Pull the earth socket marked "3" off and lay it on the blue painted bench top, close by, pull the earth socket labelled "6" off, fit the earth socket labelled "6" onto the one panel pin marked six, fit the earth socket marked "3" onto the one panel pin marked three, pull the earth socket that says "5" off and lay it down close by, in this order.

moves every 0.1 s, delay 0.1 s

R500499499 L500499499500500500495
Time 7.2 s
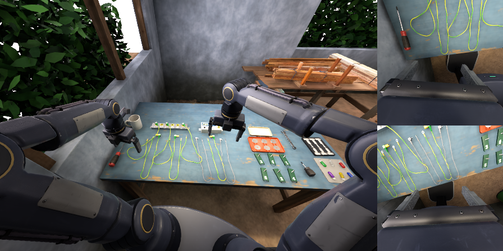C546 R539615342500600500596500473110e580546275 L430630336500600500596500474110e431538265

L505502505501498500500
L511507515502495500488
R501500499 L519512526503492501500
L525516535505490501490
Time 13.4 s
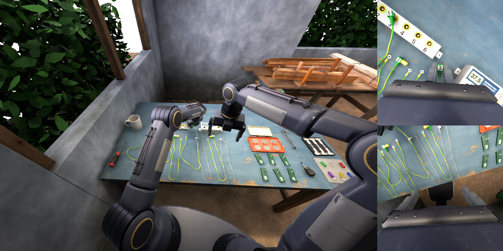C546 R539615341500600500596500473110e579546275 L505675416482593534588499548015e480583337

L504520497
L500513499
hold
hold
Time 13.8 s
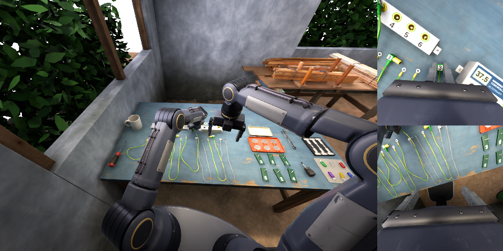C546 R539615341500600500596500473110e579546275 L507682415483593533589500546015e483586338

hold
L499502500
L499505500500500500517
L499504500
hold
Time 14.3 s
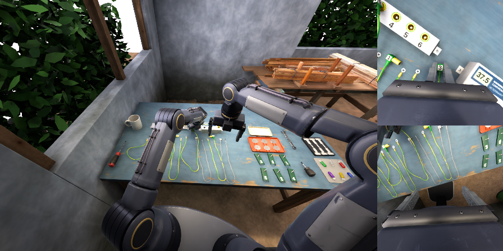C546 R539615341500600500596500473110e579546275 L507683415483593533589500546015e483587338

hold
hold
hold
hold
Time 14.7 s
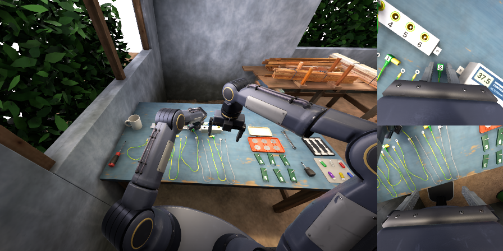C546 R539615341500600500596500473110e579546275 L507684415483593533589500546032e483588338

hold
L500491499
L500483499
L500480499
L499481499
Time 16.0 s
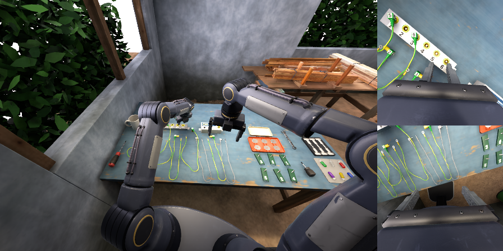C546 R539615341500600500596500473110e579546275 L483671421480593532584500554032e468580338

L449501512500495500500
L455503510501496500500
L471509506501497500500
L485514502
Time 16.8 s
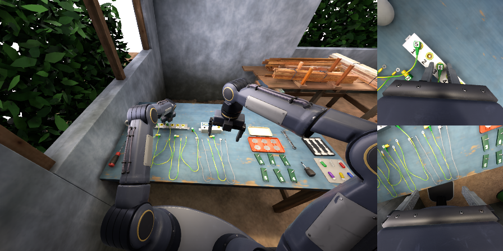C546 R539615341500600500596500473110e579546275 L457679427478593530579499561032e457586342

L501505499
hold
hold
L500498499500500500468
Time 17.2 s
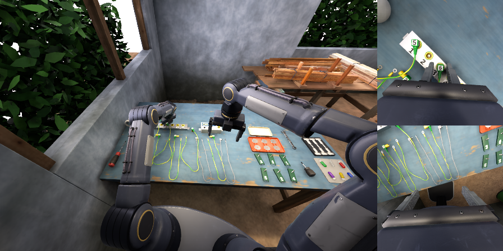C546 R539615341500600500596500473110e579546275 L457681427478593530579499561032e457588343

hold
hold
hold
hold
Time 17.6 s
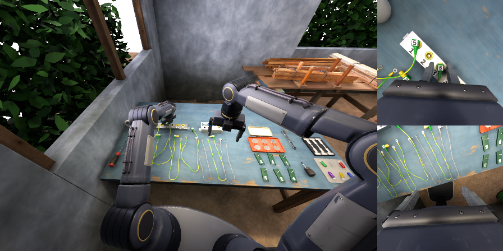C546 R539615341500600500596500473110e579546275 L457681427478593530579499561032e457588343

hold
hold
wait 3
L500493499
L500487499
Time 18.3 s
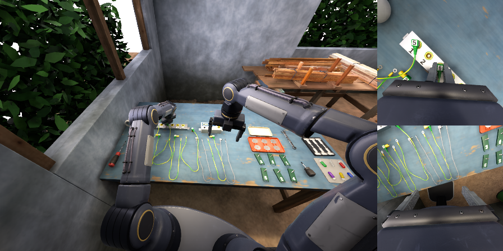C546 R539615341500600500596500473110e579546275 L457681427478593530579499561015e457588342

L500481498
L502478498
L511485498
L523494498
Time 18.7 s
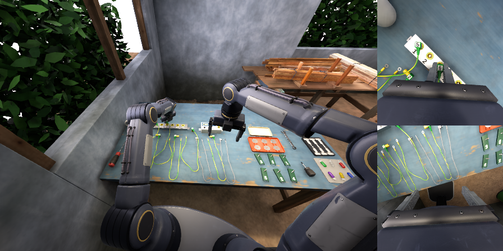C546 R539615341500600500596500473110e579546275 L458675427478593530579499561015e457584341

L537497498
L547498497
L551499496e527511502
L550499496
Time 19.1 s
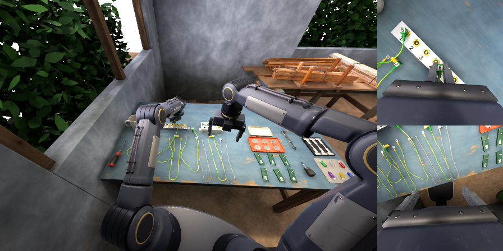C546 R539615341500600500596500473110e579546275 L475674427478593530579499561015e465585341

L537503497
L523507498
L509506498
L502501499
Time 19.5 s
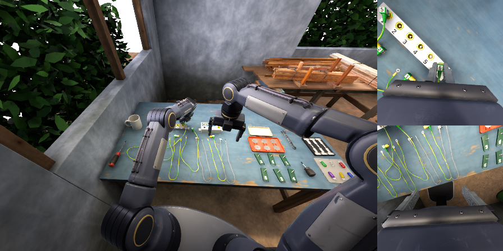C546 R539615341500600500596500473110e579546275 L489676426478593530579499561015e474590341

hold
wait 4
L500500499
L500501499
L500504498
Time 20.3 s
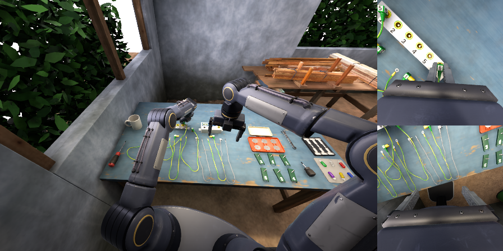C546 R539615341500600500596500473110e579546275 L489676426478593530579499561015e475590342

L500507498
L500508499
L500508499
L500506498
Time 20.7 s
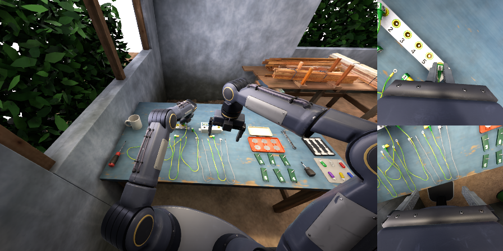C546 R539615341500600500596500473110e579546275 L489679426477593531579499561015e475591342

hold
hold
L500505499
L499508499
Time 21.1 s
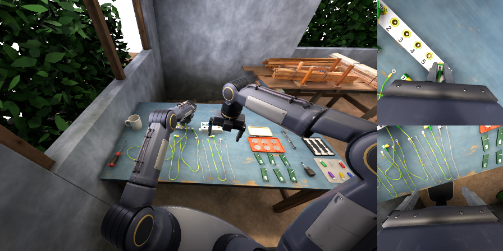C546 R539615341500600500596500473110e579546275 L489680426478593531579499561015e475592342

L499510499
L499512500
L499512500
hold
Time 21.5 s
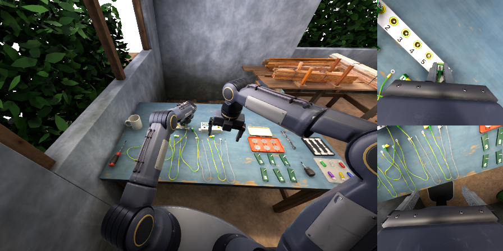C546 R539615342500600500596500473110e579546276 L489681427478593530579499561015e475594343

L499503499
L500498498
L500497498
L500496498
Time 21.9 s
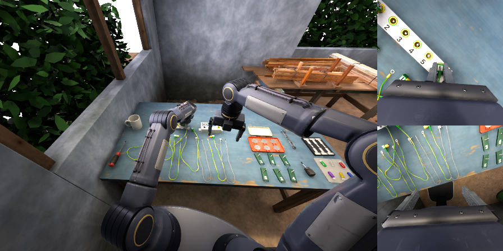C546 R539615342500600500596500473110e579546275 L489681426478593530579499561015e475593343

hold
hold
L500498498500500500517
L500498499
L500499499
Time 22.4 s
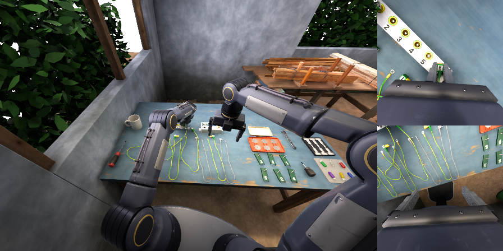C546 R539615341500600500596500473110e579546274 L489681426478593530579499561015e475593342

hold
hold
hold
hold
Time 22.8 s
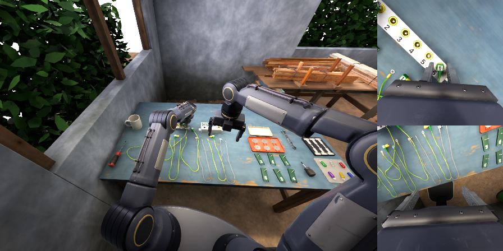C546 R539615341500600500596500473110e579546275 L489681426478593530579499561032e475593342

hold
L500493499
L500488499
L500486498
L500487498
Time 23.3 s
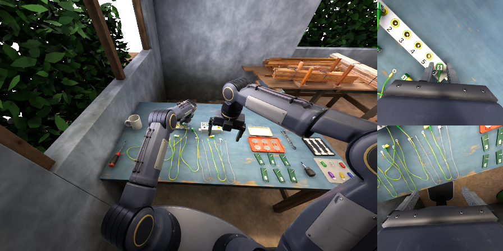C546 R539615341500600500596500473110e579546275 L489678426478593530579499561032e475592342

L502486498
L505486496500502500500
L515490489500505501500
L526496483500507501500
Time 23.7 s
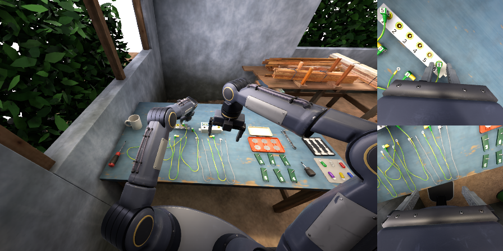C546 R539615341500600500596500473110e579546275 L490673425478593531581499559032e475588341

L531502481500508500500
L530504481500508500500
L526504483500507500500
L518502488500505500500
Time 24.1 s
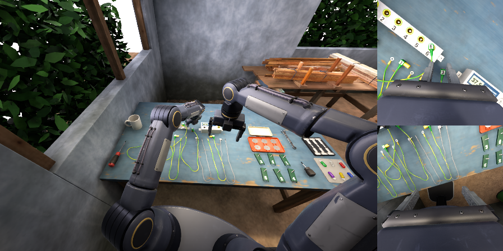C546 R539615341500600500596500473110e579546275 L502674418481593533586500550032e480583337

L509500494500503500500
L503500497
hold
hold
hold
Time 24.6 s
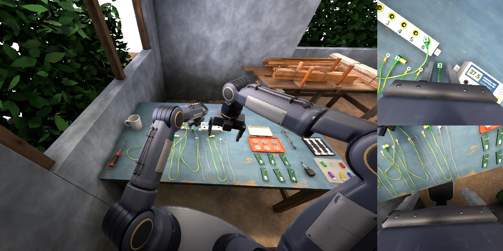C546 R539615341500600500596500473110e579546275 L507674415482593534589500546032e482582336

L499508499
L499518500
L499522500
L499519500e499515507
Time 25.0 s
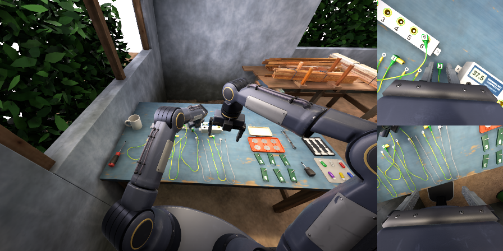C546 R539615341500600500596500473110e579546275 L507680416483593533589500546032e483584337

L499510499e497510506
L500503499e499505502
Le501502501
L500499499499500500468
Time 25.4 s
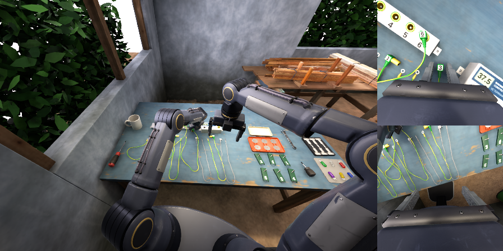C546 R539615341500600500596500473110e579546275 L507684416482593533589500546032e482588339

hold
hold
hold
hold
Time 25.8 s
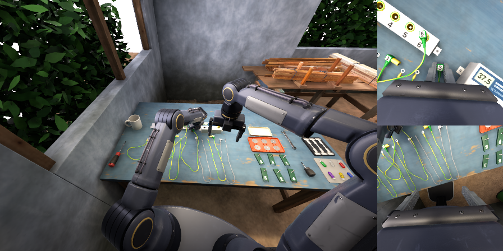C546 R539616341500600500596500473110e579546275 L507684416482593533589501546016e482589339

hold
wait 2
L500491499
L500483499
L499476499
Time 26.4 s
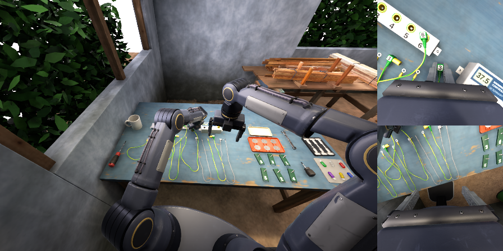C546 R539616341500600500596500473110e579546275 L507682416482593533589501546015e482588339

L496472500
L483476503500499500500
L468484507500497500500
L456492510500495500500
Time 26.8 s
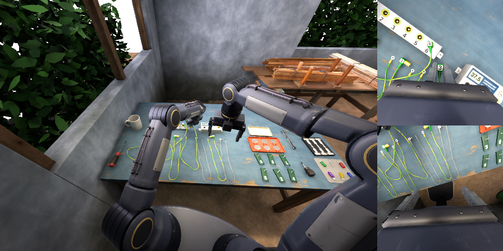C546 R539615341500600500596500473110e579546275 L502672417482593533588501547015e479582337

L450497511500494500500
L447499512500494500500
L448499512500495500500
L447499512500495500500
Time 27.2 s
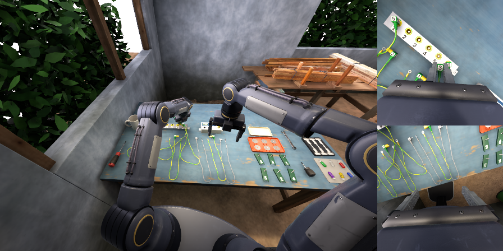C546 R539616341500600500596500473110e579546275 L481671422480593531584501554015e469580338

L449500511500495500500
L457503509501495500500
L468505507501496500500
L482511503
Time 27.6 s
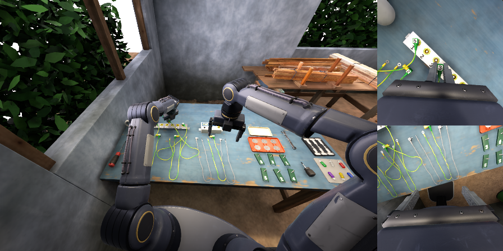C546 R539615341500600500596500473110e580546275 L461672427478593529580500560015e459582340

L493514501
L498510499
hold
hold
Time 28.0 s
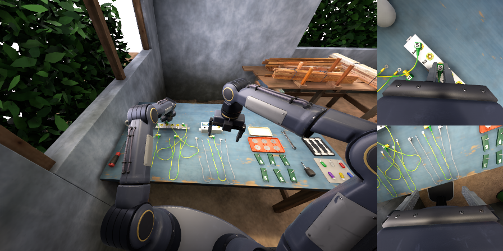C546 R539616341500600500596500473110e579546275 L457677428477593529579500561015e457586342

L501499499
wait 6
L501499499
hold
hold
hold
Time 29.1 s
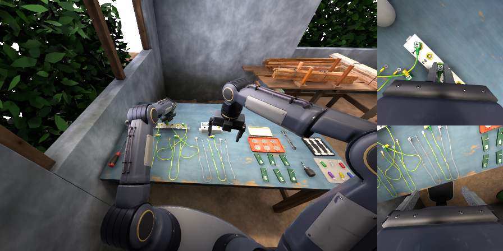C546 R539615341500600500596500473110e579546275 L457677428477593529579500561015e457586342

L501499498
hold
L501500498
L501503498
L501505499
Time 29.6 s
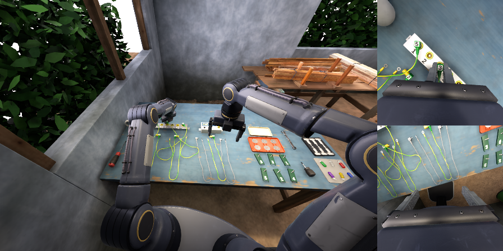C546 R539615341500600500596500473110e579546275 L458677427477593529579500561015e457586342

L500506499
L500506499
L500507498
L501507499
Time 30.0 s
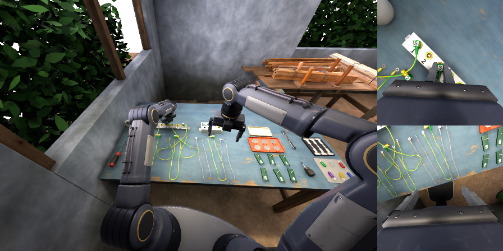C546 R539615342500600500596500473110e579546275 L458679428477593530579500561015e457587343

hold
hold
L501504499
L500507499
L500510500
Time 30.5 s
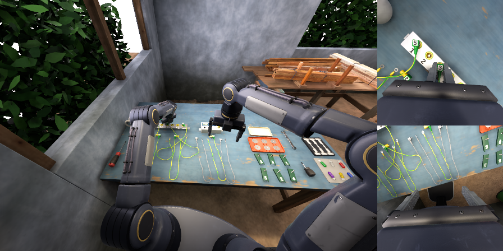C546 R539615342500600500596500473110e579546275 L458681428477593529579500561015e458588343

L499511500
L499511500
L499507500
L500502499
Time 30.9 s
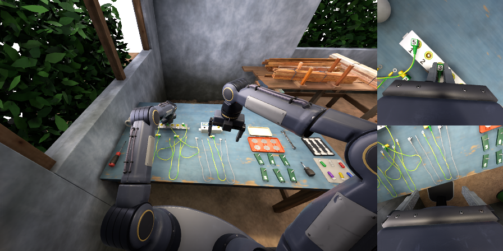C546 R539616342500600500596500473110e579546276 L457682428477593529579500561015e458589344

L501497498
L501496498
hold
hold
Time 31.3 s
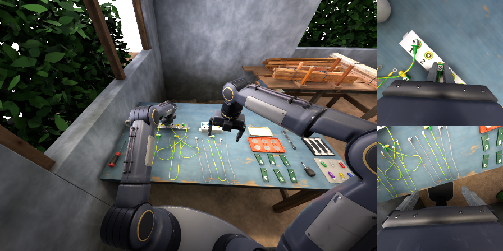C546 R539616341500600500596500473110e579546275 L458682427477593529579500561015e458588342

hold
L501497499500500500517
L500498499
hold
hold
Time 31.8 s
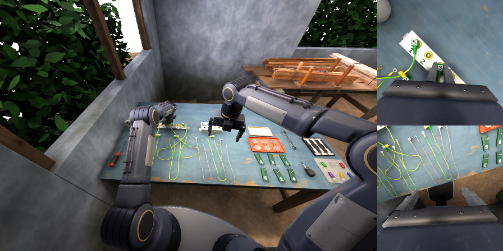C546 R539615341500600500596500473110e579546275 L458682427477593529579500561015e458588343

hold
hold
hold
hold
L500493499
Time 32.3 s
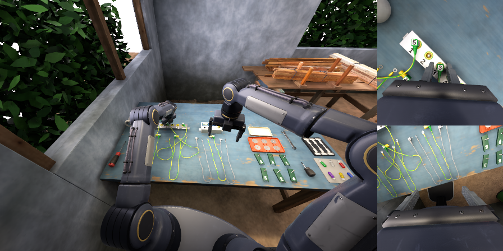C546 R539615341500600500596500473110e579546275 L457682427477593529579500561032e458588343

L500487499
L501485499
L500486498
L497484499
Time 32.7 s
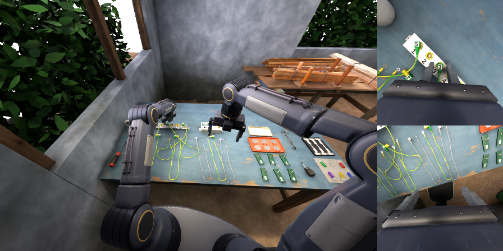C546 R539615341500600500596500473110e579546275 L458677428477593529579500561032e457586342

L491483500e491495497
L476487500
L462495500
L458500501
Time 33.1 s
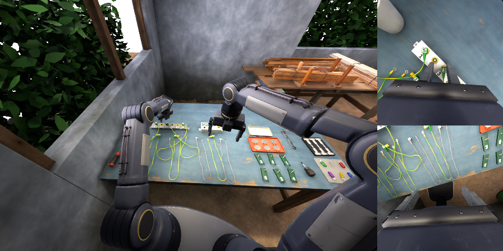C546 R539615341500600500596500473110e579546275 L450671428477593529579500561032e453583340

L463504501
L476509500
L490513500
L498514499
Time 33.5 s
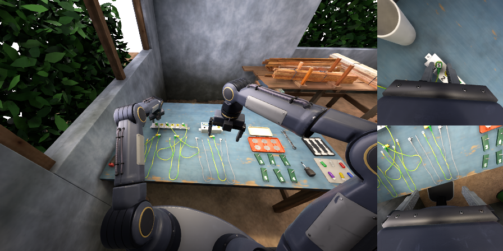C546 R539615341500600500596500473110e580546275 L437675428478593529579500561032e446585340

L500513499
L500510499
L500509499
L500505498
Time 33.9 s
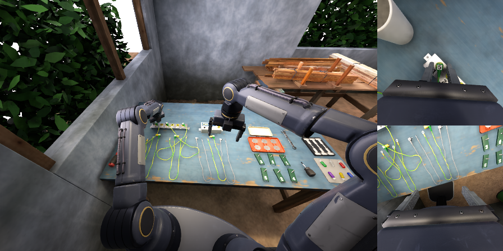C546 R539615341500600500596500473110e579546275 L437680428477593529579500561032e446588342

hold
hold
L501498499501500500468
hold
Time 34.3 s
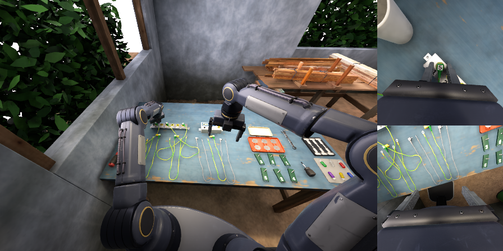C546 R539615341500600500596500473110e579546275 L437681428477593529579500561032e446589342

hold
L500499499
hold
hold
